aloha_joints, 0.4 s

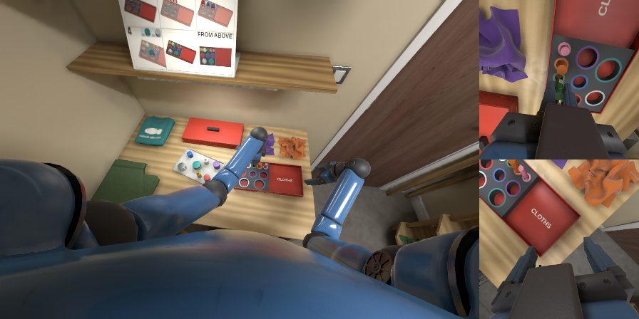R joints 26 6 105 26 -105 -73, 480 -309 128, 25 35 -91, 82 -57 0, 94. L joints -26 28 68 0 -96 -64, 549 -15 81, 0 0 -100, -100 0 0, 17. Torso joints 747. Base. Camera 97 9 856, 50 7 -86, 14 -99 0
[-0.455, 0.489, 1.187, 0.003, -1.678, -1.116, 0.18, 0.459, 0.102, 1.827, 0.448, -1.827, -1.282, 1.00, 0.747, 0.000, 0.000, 0.000]

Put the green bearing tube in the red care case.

[-0.454, 0.489, 1.141, 0.003, -1.630, -1.117, 0.14, 0.459, 0.102, 1.826, 0.448, -1.827, -1.283, 1.00, 0.747, 0.000, 0.000, 0.000]
